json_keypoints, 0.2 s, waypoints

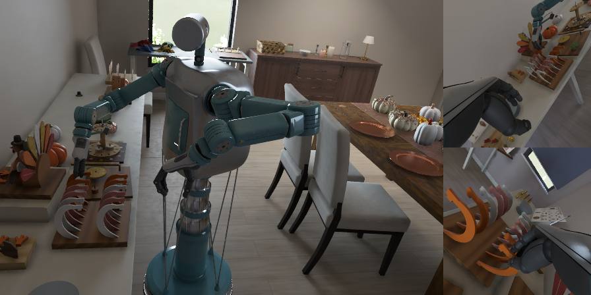R 501 -29 173, 15 -6 -99, 34 94 0, 1, tips 15 39 124, 24 54 126, 6 55 125. L 320 450 343, 0 0 -100, -82 58 0, 42, tips 15 -18 124, 24 -76 126, 7 -75 125. Base. Camera 681 1223 907, -49 -76 -43, -86 49 11
{"right": {"points": [482.5, -21.9, 291.2, 497.5, -38.6, 172.8, 504.6, -19.2, 172.8], "thumb": [14.9, 38.8, 124.3], "index": [24.1, 54.2, 125.5], "middle": [5.8, 54.7, 125.4]}, "left": {"points": [319.9, 450.1, 463.0, 295.0, 467.5, 342.9, 345.6, 431.8, 343.1], "thumb": [14.8, -18.3, 124.5], "index": [24.3, -75.5, 125.8], "middle": [7.0, -74.9, 124.8]}, "base": [0.0, 0.0, 0.000]}

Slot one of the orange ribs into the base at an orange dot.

{"right": {"points": [483.6, -28.4, 355.1, 498.7, -44.8, 236.8, 505.5, -26.0, 236.8], "thumb": [16.1, 48.8, 121.2], "index": [22.8, 48.7, 123.5], "middle": [5.7, 49.9, 123.7]}, "left": {"points": [319.9, 450.1, 463.0, 294.6, 467.7, 342.9, 345.9, 431.6, 343.2], "thumb": [15.0, -17.4, 124.5]}, "base": [-0.1, -0.5, 0.000]}
